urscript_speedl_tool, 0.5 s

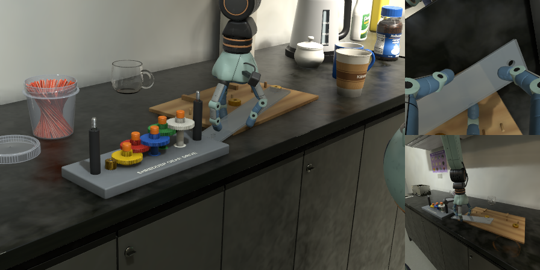R 75 421 1258, -2 100 3, -99 -2 15, 67, tips 0 -37 146, 40 24 146, -34 21 149. Base. Camera 447, 1 34 94, 100 -3 0

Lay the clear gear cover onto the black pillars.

speedl(in_tool([0.000, -0.001, -0.028, 0.00, 0.00, 0.00]), a=5)
rq_move(161)
set_thumb([0.000, -0.015, 0.008])
set_index([0.000, 0.000, 0.000])
set_middle([0.000, 0.000, 0.000])
set_base([0.000, 0.000, 0.000])
